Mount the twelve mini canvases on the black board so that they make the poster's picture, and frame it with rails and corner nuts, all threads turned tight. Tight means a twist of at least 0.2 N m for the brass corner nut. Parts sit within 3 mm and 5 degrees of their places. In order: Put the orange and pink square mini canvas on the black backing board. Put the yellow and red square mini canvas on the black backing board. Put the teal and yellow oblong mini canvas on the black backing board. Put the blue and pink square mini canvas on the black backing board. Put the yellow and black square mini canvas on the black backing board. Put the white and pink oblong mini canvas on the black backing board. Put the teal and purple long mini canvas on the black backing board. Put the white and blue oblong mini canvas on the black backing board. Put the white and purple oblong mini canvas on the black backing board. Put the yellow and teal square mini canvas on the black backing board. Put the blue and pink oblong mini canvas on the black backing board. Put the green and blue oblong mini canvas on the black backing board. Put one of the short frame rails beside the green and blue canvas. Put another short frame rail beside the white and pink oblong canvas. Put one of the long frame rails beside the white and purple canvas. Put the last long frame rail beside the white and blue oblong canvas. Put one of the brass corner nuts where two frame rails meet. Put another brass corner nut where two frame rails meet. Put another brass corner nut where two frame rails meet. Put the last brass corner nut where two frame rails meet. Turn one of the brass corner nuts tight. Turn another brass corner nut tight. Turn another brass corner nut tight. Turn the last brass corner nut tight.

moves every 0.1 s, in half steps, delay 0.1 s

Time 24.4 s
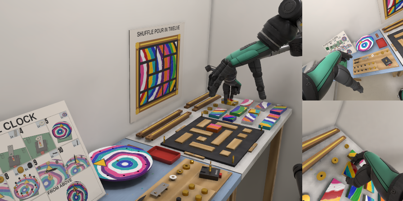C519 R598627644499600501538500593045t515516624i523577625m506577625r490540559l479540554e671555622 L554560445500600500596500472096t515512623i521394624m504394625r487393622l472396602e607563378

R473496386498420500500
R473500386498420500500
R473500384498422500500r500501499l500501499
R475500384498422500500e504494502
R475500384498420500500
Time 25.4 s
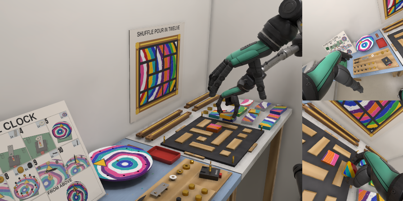C519 R584627585501600501415500553045t516516624i523577625m506576625r490543556l478542551e669555622 L554560445500600500596500472096t515512623i521394624m504394625r487393622l472396602e607563378

R473500386498420502500e448482496
R473498386498422500500
R473500386496422500500
R473500386496420500500
R473500386498420502500e414474473
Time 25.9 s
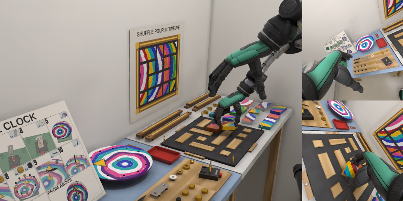C519 R577627556501600501401501485045t516516624i523577625m506576625r490543556l478542551e652551620 L554560445500600500596500472096t515512623i521394624m504394625r487393622l472396602e607563378

R471498385498422502500e403468460
R471500387498422502500e398466448
R471502389498422500500t500514498e399474438
R475514408498436502500e416490443
R481530438498460502500e439508455
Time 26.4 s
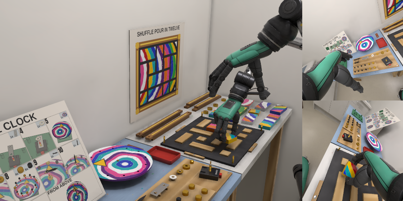C519 R570627527501600503434502425045t516516624i523577625m506576625r490543556l478542551e628544606 L554560445500600500596500472096t515512623i521394624m504394625r487393622l472396602e607563378

R492540471498482500500
R495524492
hold
hold
R500500500
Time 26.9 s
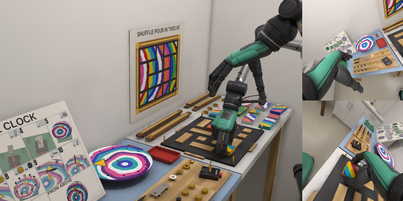C519 R569633521500600502444502417045t516516624i523577625m506576625r490543556l478542551e623547603 L554560445500600500596500472096t515512623i521394624m504394625r487393622l472396602e607563378

hold
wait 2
R500506502500500502500
R500514502502500502500
R502518500
R500514500
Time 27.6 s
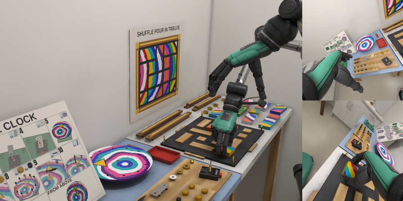C519 R569636522499600503444502417045t516516624i523577625m506576625r490543556l478542551e623548603 L554560445500600500596500472096t515512623i521394624m504394625r487393622l472396602e607563378

R500510500
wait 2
Rt500511498i500495499m500495499
Rt500504500i500498500m500498500
Rt500499500i500501500m500501500
Rt500499500
Rt500499500i500502500m500502500
Rt500498500i500503500m500503500
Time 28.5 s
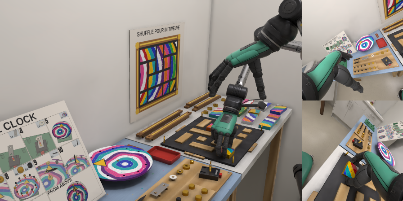C519 R569637522499600502444502417050t515514624i523578625m506579625r490543556l478542551e622549603 L554560445500600500596500472096t515512623i521394624m504394625r487393622l472396602e607563378

Rt500497500i500504500m500503500
Rm500502500
Ri500503500
Ri500503500
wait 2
R500494500
R500470504
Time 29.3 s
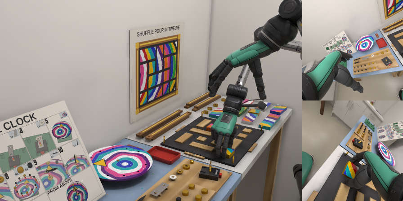C519 R569637522499600503444502417055t515511624i523583625m506580625r490543556l478542551e623549603 L554560445500600500596500472096t515512623i521394624m504394625r487393622l472396602e607563378

R501444514502496500500i500499500r500499502l500499501
R505442544502482500500t500501500m500501500r501497503l501497503
R508456577500468500500r500498506l501498505e568524553
R512476605498456500500r500499504
R516492626498448500500r500500503l500500502
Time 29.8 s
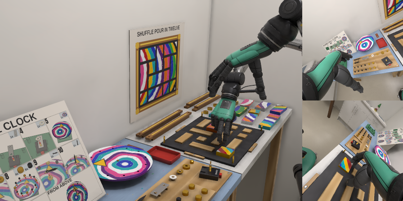C519 R570625535499600503461502408055t515512624i523582625m506581625r490540561l479539555e635550612 L554559445500600500596500472096t515512623i521394624m504394625r487393622l472396602e607563378

R518500634500444500500r500500502l500501503
R518502634500442498500r500500502e541522519
R518502634500442498500r500500502e521510510
R518502634500442498500r500500502l500500502e512508505
R517502636500442498500r500500502e500508500
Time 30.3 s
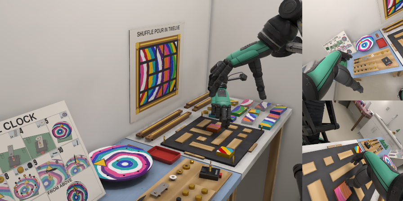C519 R575625569498600501511501401055t516512624i523582625m506581625r490540564l478540558e646556618 L554560445500600500596500472096t515512623i521394624m504394625r487393622l472396602e607563378

R517502636502442498500r500500502e488502495
R517502636502442498500l501499501
R517502636502442498500
R520504634502440496500e469500488
R520504634504440496500e463492483
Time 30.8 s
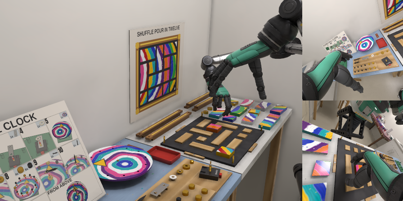C519 R580625603498600499558500418055t516512624i523582625m506581625r490540566l479539560e642557616 L554560445500600500596500472096t515512623i521394624m504394625r487393622l472396602e607563378

R518506632504442498500
R516512628504446498500
R515534595502460498500
R508548553502478498500
R504542520504490498500
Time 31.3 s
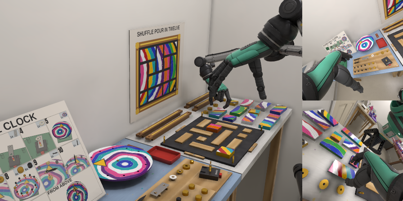C519 R583631628499600498584500446055t516512624i523582625m506581625r490540566l479539560e634561611 L554560445500600500596500472096t515512623i521394624m504394625r487393622l472396602e607563378

R502522506
R500506500
hold
hold
hold
R502516500t499499500i500501500m500501500
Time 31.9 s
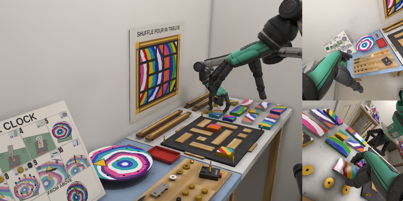C519 R583634629499600500585501447055t516512624i523582625m506581625r490540566l479539560e633562611 L554560445500600500596500472096t515512623i521394624m504394625r487393622l472396602e607563378

R502528500500502500500
R502526500
Rm500501501
R500502500
hold
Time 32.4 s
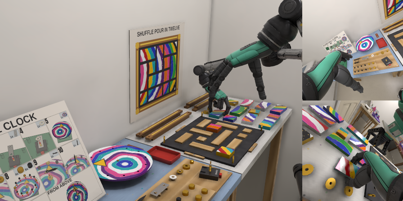C519 R583638629499600500584501446057t515511624i523582625m507583625r490540566l479539560e632564610 L554560445500600500596500472096t515512623i521394624m504394625r487393622l472396602e607563378

hold
Rt500505500i500495500m500495500
hold
Rt500505500i500495500m500495500
Rt500504500i500495500m500494500
Rt500499500i500499500
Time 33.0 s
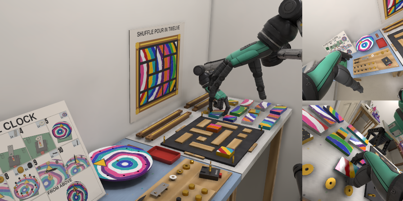C519 R583638629499600500584501446048t515515624i523578625m507578626r490540566l479539560e632564610 L554560445500600500596500472096t515512623i521394624m504394625r487393622l472396602e607563378

Rt500503500i500499500m500498499
Rt501510499i500497500m500497499r500500498l500500498
Rt501517498i500494499m500495498r500500497
R500482500t501515498l501500497
R498452498500502500500t501515498i499492499m499492498r500500497e509470509
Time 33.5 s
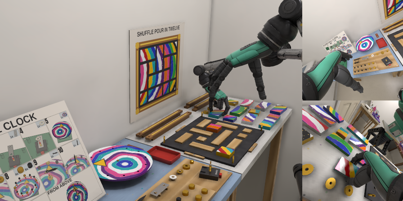C519 R583637629499600500584501446045t515516624i524577625m507577625r490540563l479539558e632564610 L554560445500600500596500472096t515512623i521394624m504394625r487393622l472396602e607563378

R489436483500520500500r500500497l501501497
R477442462500546500500
R464462445500566500500r500500497l500500498
R459482439498576500500l500500498
R457496434498580500500r500501497l500500498e523496512
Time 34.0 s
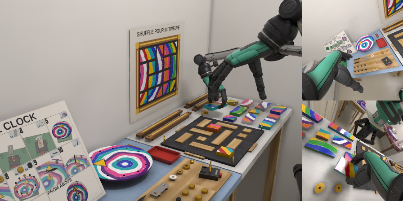C519 R577626619499600501556501417045t515516624i523576625m506576625r490540560l479540554e635559613 L554560445500600500596500472096t515512623i521394624m504394625r487393622l472396602e607563378

R457500434498582500500
R457500432498582500500r500501498l500501498
R459500433498582502500
R457498434500582502500e545492520
R457498434500580502500t500515497r499501499l500501499e541486515
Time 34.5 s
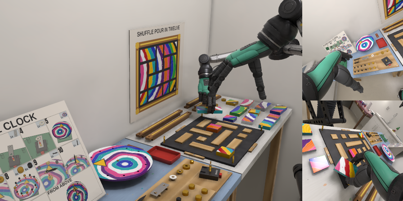C519 R566626603501600501488501401045t515516624i523576625m506576625r490541557l479541552e644558617 L554560445500600500596500472096t515512623i521394624m504394625r487393622l472396602e607563378

R457498434498580504500e535486513
R457500432498580504500
R459500435498580502500
R459500437500576502500
R463498439500572504500e488464495
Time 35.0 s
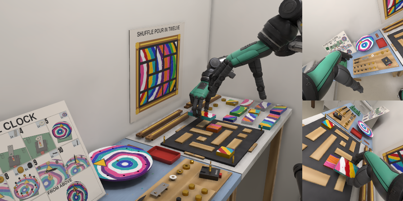C519 R555626586501600501427501431045t514516624i523576625m506576625r490542556l478542551e649554619 L554560445500600500596500472096t515512623i521394624m504394625r487393622l472396602e607563378

R466498443500564504500
R470498449500556502500e469466486
R472500450500554500500e467488485
R470502447500558500500e463510485
R466500447500562502500e453526480
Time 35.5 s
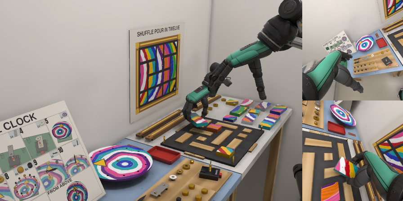C519 R547626573500600501403500478045t514516624i523576625m506576625r490542556l478542551e641548615 L554560445500600500596500472096t515512623i521394624m504394625r487393622l472396602e607563378

R462500443500568502500
R461500439502574500500
R457500434502578500500
R457504434502578500500e402508418
R468520449502562500500e422512426
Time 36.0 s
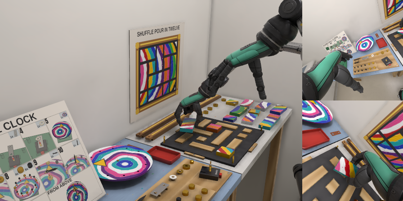C519 R537626558499600501409499541045t514516624i523576625m506576625r490542556l478542551e621553602 L554560445500600500596500472096t515512623i521394624m504394625r487393622l472396602e607563378

R482540469502538500500e448522446
R495540488500518500500e474522472
hold
R500502502
hold
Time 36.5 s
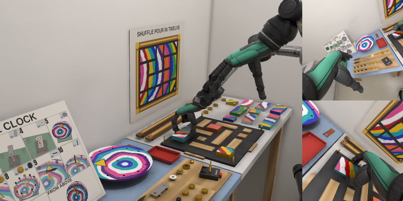C519 R534632554499600501417499556045t514516624i523576625m506576625r490542556l478542551e614556595 L554560446500600500596500472096t515512623i521394624m504394625r487393622l472396602e607563378

hold
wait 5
R502498500
hold
hold
R500508500500502498500
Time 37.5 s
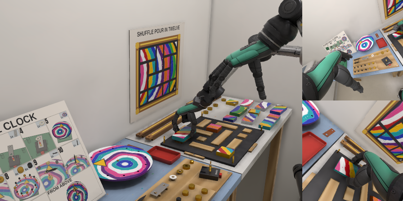C519 R534632554499600501417499556045t514516624i523576625m506576625r490542556l478542551e615556595 L554560445500600500596500472096t515512623i521394624m504394625r487393622l472396602e607563378

R502516500498502496500
R502518500498502496500
R500514500
R500510500
R502506500
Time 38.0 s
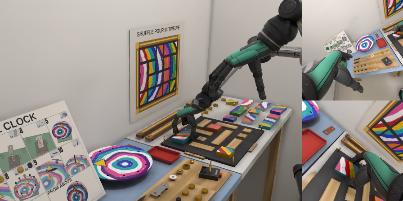C519 R534636554501600500418501557045t514516624i523576625m506577625r490542556l478542551e614558594 L554560445500600500596500472096t515512623i521394624m504394625r487393622l472396602e607563378

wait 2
Rt501508499i500496499m500496499
Rt500499500i500499500m500499500
Ri500501500m500501500
Rt500498500i500502500m500501500
Rt500498500i500502500m500502500
Rt500497500i500503500m500503500
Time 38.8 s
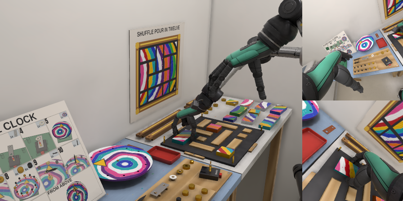C519 R535636554501600500418501557050t514514624i524579625m506579625r490542556l478542551e614558594 L554560445500600500596500472096t515512623i521394624m504394625r487393622l472396602e607563378

Rm500504500
hold
Rm500503500
hold
Rm499502500
hold
R502482502
R506454504m500500501
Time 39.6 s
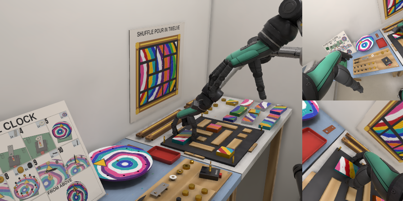C519 R535636554501600500418501557055t514512624i524581625m505583625r490542556l478542551e614558595 L554560445500600500596500472096t515512623i521394624m504394625r487393622l472396602e607563378

R524442524m501499500r500499502l500499502
R556454555m501498500r500499506l500499503e558468559
R580474581t501500500l501497504e584474577
R593488592500500500500l501499505e602486580
R597500594r500500502l500500503e612498575
